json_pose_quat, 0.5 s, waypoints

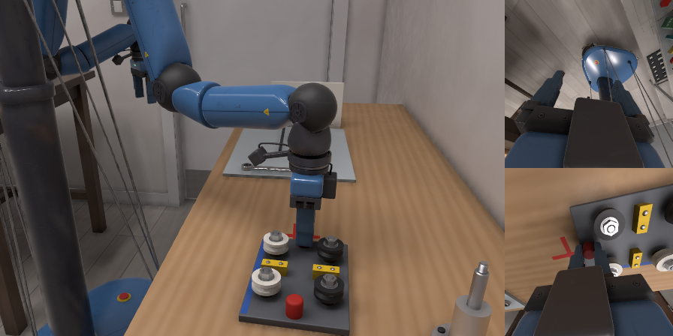R 181 -658 34, 0 0 -100, -72 -69 0, 22. L 276 250 87, 0 0 -100, 0 -100 0, 94. Base. Camera -268 -1132 427, 54 75 -38, 81 -58 0
{"right": {"position": [0.181, -0.658, 0.034], "rotation": [0.000, 0.919, -0.394, -0.002], "gripper": 0.022}, "left": {"position": [0.276, 0.250, 0.087], "rotation": [0.000, 1.000, 0.000, 0.000], "gripper": 0.094}, "base": [0.000, 0.000, 0.000]}

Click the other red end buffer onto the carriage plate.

{"right": {"position": [0.181, -0.658, 0.038], "rotation": [-0.001, 0.922, -0.387, 0.002], "gripper": 0.035}}
